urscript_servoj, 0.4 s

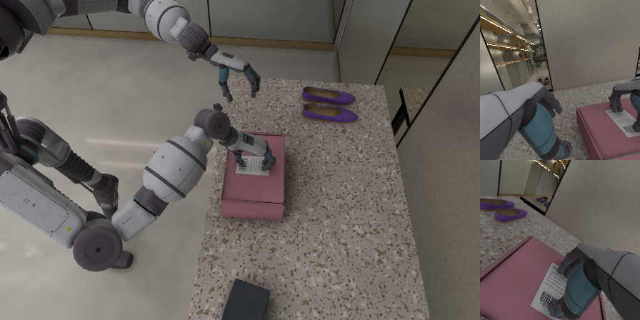R joints 62 22 -57 97 19 -83 55, 758 6 132, 3 0 -100, 100 0 3, 60, tips 21 17 153, 30 98 154, 6 98 154. L joints 47 61 -42 118 34 -47 70, 696 239 218, 27 -40 -87, -96 -13 -24, 66, tips 21 -15 153, 30 -101 155, 6 -101 154. Torso joints 533. Base. Camera 774 -646 1107, -5 56 -83, 100 9 0
servoj([1.0840, 0.3877, -0.9877, 1.6945, 0.3381, -1.4537, 0.9604]) # right
rq_move(125) # right
set_thumb([0.021, 0.017, 0.153]) # right
set_index([0.030, 0.098, 0.154]) # right
set_middle([0.006, 0.098, 0.154]) # right
servoj([0.8180, 1.0683, -0.7401, 2.0633, 0.5888, -0.8274, 1.2159]) # left
rq_move(114) # left
set_thumb([0.021, -0.015, 0.153]) # left
set_index([0.030, -0.101, 0.155]) # left
set_middle([0.006, -0.101, 0.154]) # left
set_torso([0.533])
set_base([0.000, 0.000, 0.0000])

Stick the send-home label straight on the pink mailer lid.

servoj([1.0908, 0.3850, -0.9845, 1.6930, 0.3492, -1.4680, 0.9534]) # right
rq_move(126) # right
set_thumb([0.021, 0.018, 0.153]) # right
set_index([0.030, 0.099, 0.155]) # right
set_middle([0.006, 0.099, 0.154]) # right
servoj([0.8213, 1.0681, -0.7389, 2.0632, 0.5903, -0.8283, 1.2146]) # left
set_index([0.030, -0.102, 0.154]) # left
set_middle([0.006, -0.100, 0.154]) # left
set_torso([0.532])
set_base([0.000, 0.000, 0.0002])
